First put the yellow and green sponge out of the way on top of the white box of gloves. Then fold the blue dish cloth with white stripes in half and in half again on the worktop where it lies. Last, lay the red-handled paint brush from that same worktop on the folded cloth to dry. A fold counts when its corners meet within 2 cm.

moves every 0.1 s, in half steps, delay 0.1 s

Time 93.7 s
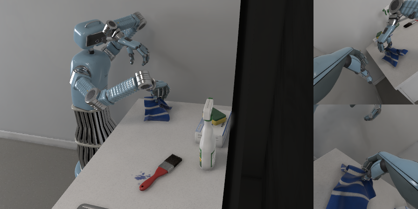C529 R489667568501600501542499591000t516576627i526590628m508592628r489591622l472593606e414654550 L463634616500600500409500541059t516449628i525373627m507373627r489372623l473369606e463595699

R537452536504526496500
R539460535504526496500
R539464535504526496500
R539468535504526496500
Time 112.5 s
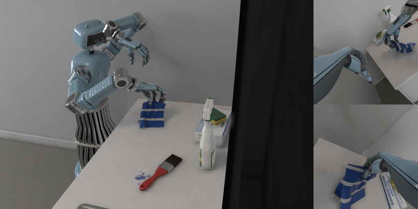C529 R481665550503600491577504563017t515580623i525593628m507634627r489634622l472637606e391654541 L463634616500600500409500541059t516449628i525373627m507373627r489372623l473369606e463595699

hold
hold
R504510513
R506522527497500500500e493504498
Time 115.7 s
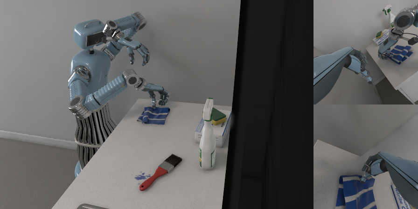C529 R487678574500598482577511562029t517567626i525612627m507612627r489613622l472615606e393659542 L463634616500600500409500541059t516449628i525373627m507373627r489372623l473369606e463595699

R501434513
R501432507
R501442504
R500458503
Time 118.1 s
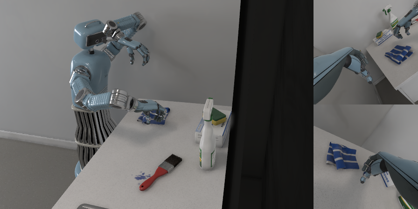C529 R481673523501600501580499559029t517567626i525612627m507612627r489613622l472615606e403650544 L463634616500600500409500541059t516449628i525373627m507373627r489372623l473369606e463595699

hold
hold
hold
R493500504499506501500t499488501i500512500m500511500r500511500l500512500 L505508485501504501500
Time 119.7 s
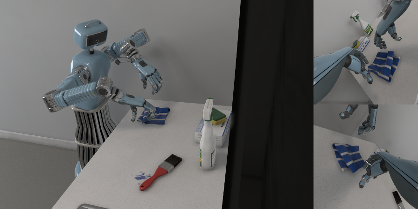C529 R466674533492599491596510525058t516552628i525627628m507627627r489628622l472631606e365646540 L479658574499599515433488573059t516449628i525373627m507373627r489372623l473369606e467614672

R475506520496518501500 L523540437504520499500
R480516519497514503500 L523538437503520497500
R484524512497510503500 L522538438503520497500
R489526505499506501500 L522538438503520500500
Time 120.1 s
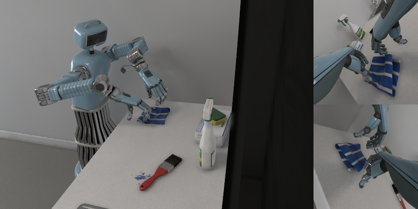C529 R461677537490599488598512513058t516552628i525627628m507627627r489628622l472631606e357639543 L484667560502598519445485582059t516449628i525373627m507373627r489372623l473369606e464623660

R494524503 L520540443503518500500
R499522501 L515542458501514499500
R499522501 L509542475500510497500
R499520501 L506536489
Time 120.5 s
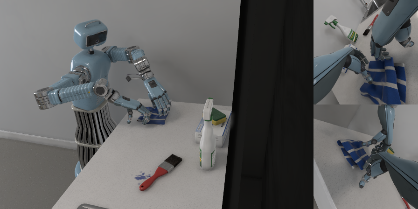C529 R460682537489599488599512511058t516552628i525627628m507627627r489628622l472631606e355643542 L488676550504598522456482588059t516449628i525373627m507373627r489372623l473369606e455633647

R499516501 L502526496
R499510501 L500514500
L500504500500500500500
hold
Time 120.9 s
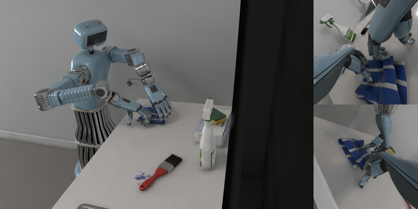C529 R460684538490599488599511511058t516552628i525627627m507627627r489628622l472631606e354644542 L488681549505598521457483589059t516449628i525373627m507373627r489372623l473369606e455636646

hold
hold
Ri500501501
hold
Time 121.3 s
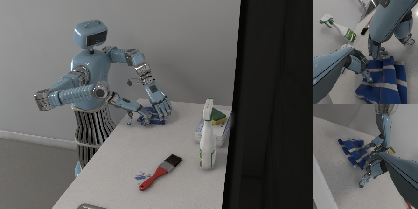C529 R460684538490599488599511511058t516552628i525626627m507627627r489628622l472631606e354645542 L488681549505598521457483589059t516449628i525373627m507373627r489372623l473369606e454636646

Ri500502501
hold
hold
R496506501 L503502500
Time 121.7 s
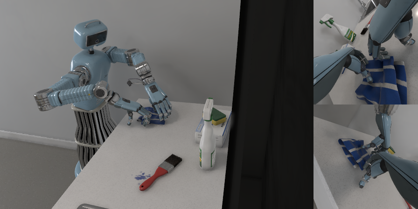C529 R460684538490599488599511511058t516552628i525627627m507627627r489628622l472631606e354645542 L488681549505598521457483589059t516449628i525373627m507373627r489372623l473369606e454636646

R491506503 L503506500
R489506505 L500510500
R490506507 L499510501
Ri501500501 L499510501
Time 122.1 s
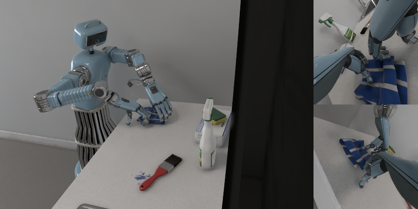C529 R459684538490599488599511511059t516552628i524629627m507627627r489628622l472631606e353646542 L488682549505598521457483588059t516449628i525373627m507373627r489372623l473369606e454637646

R496508504i501499501 L500510500
R491508505
R486508508
R484508509 Li500499501
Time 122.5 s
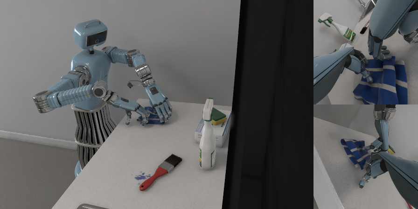C529 R458684539491599488599511511059t516552628i525629628m507627627r489628622l472631606e352648542 L488683549505598521457483589059t516449628i525373627m507373627r489372623l473369606e455638646

R483508511i501498500
R484506509
R486506508i500497500
R490506504
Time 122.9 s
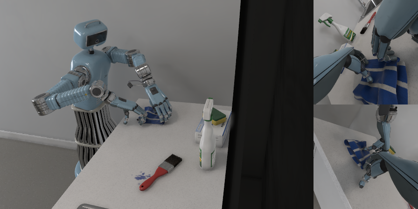C529 R455684541490599488599511511059t516552628i526628627m507627627r489628622l472631606e350651542 L488683549505598521457483589059t516449628i525374627m507373627r489372623l473369606e455638646

Ri500498501 Li501498501
Ri500498501
hold
hold
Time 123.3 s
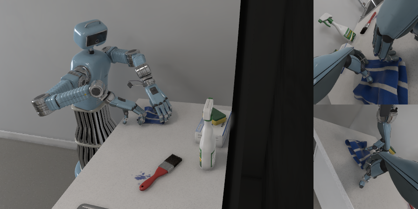C529 R454684542490599488599511511059t516552628i525628627m507627627r489628622l472631606e349652543 L488683549505598521457483589059t516449628i525374627m507373627r489372623l473369606e455638646

R493504504
R489502505 Li500497501
R490492504
R494480500
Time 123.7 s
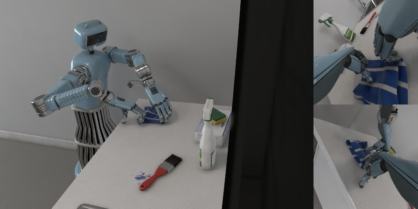C529 R453684542490599488599511511059t516552628i525628628m507627627r489628622l472631606e349653543 L488683549505598521457483589059t516449628i525374628m507373627r489372623l473369606e455638646

R497466491
R495458486i500501499
R495462486 Li500497500
R496470487
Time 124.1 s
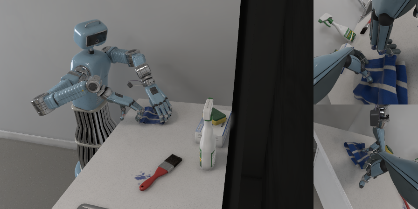C529 R451677540489599488599512511058t516552628i525626628m507627627r489628622l472631606e349651543 L488683549505598521457483589059t516449628i525373628m507373627r489372623l473369606e455638646

R499484493
R500494497
hold
hold
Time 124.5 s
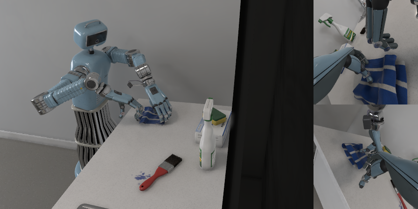C529 R451674539489599488599512511058t516552628i525627627m507627627r489628622l472631606e350650543 L488683549505598521457483589059t516449628i525373627m507373627r489372623l473369606e455638646

R512502513506502500500e506482500
R525504529513504502500e511466500
R533506538516504502500
R534508539514504500500
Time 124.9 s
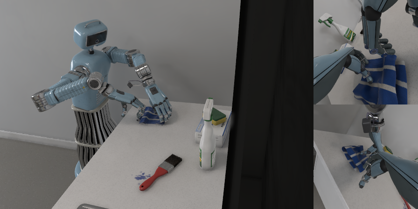C529 R454674543488599494599513510058t516552628i525627627m507627627r489628622l472631606e351646543 L488683549505598521457483589060t516449628i525373627m507373627r489372623l473369606e455638646

R527518532511504500500 Li501498500
R519528523
R510532513501500499500
R501530507
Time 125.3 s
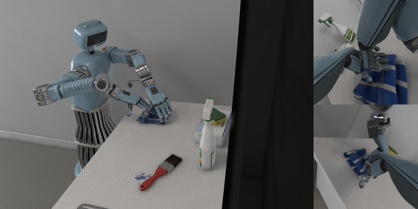C529 R460679549487599501599513509058t516552628i525627627m507627627r489628622l472631606e355639543 L488683549505598521457483589060t516449628i525372627m507373627r489372623l473369606e455638646

R497526503
R496524504
R493514507
R488506508
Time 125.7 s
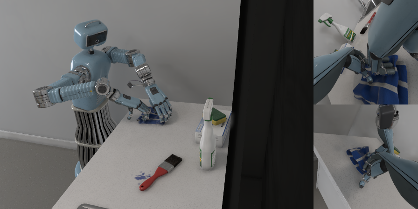C529 R459684550488599501599512509059t516552628i525627627m507627627r489628622l472631606e354641543 L488683549505598521457483589060t516449628i525372627m507373627r489372623l473369606e455638646

R486504508
R486502508
R486502508 Li500499501
R486502508i499500501
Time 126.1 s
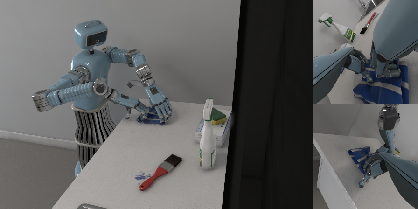C529 R456684552488599501599511509059t516552628i525627627m507628627r489628622l472631606e351646543 L488683549505598521457483589060t516449628i525372627m507373627r489372623l473369606e455638646

Rm500499501
hold
hold
R497492500i500498500
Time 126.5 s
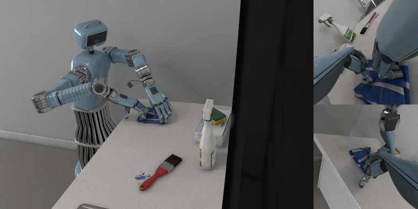C529 R455684553489599501599511509060t516552628i524628628m506629627r489628622l472631606e350648543 L488683549505598521457483589059t516449628i525373627m507373627r489372623l473369606e455638646

R496480501
R497468497i501499500m500498500 Li500498500
R498464489500496500500m500500499
R498468472500490500500
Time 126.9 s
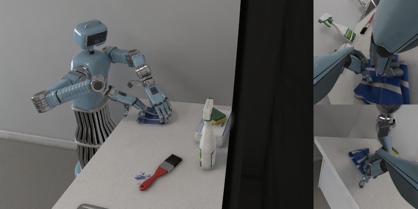C529 R454679552488599501599512509058t516552628i525627628m506627628r489628622l472631606e350647543 L488683549505598521457483589059t516449628i525373627m507373627r489372623l473369606e455638646

R499474455500486500500m500501500
R500478445500484500500e516476499
R502484441499482501500 Li500498501
R500486448499484501500
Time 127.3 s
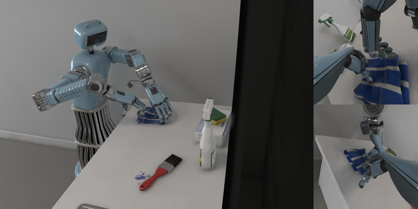C529 R454674542488599500597512520059t516552628i525627628m506628627r489628622l472631606e352645542 L488683549505598521457483589059t516449628i525373627m507373627r489372623l473369606e455638646

R501490460500488500500
R501494477500494500500
hold
hold
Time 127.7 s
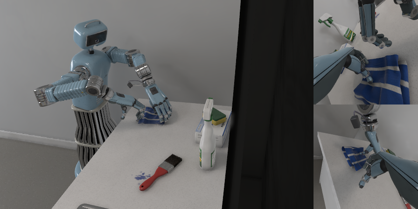C529 R454672535488599499595512528059t516552628i525627628m506628627r489628622l472631606e356639543 L488683549505598521457483589059t516449628i525373628m507373627r489372623l473369606e455638646

hold
R510502490500498494500 L500496503
R519502479503496489500 L500486503
R531502466508492482500 L500476503
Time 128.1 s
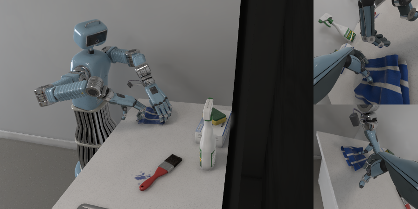C529 R455672533491600499595509529059t516552628i525627628m506628627r489628622l472631606e356639542 L488682549505598521457483589060t516449628i525372628m507373627r489372623l473369606e455637646

R538504456509490475500 L498470504i500501499
R545504449509490472500 L500468514
R550508445509490472500 L501466524e523470528
R552508448511490471500 L502466537
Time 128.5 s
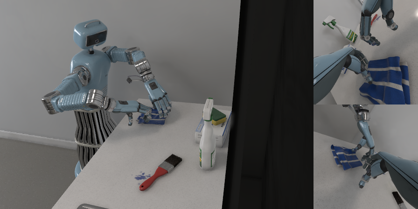C529 R465673523509599506593490536059t516552628i525627628m506628627r489628622l472631606e364648540 L488676550505598521457483589060t516449628i525372627m507373627r489372623l473369606e455634647

R550508448509490472500 L502468545
R544506450508490473500 L500472547
R541506456508492476500 L500474544
R531506466505494482500 L499478537
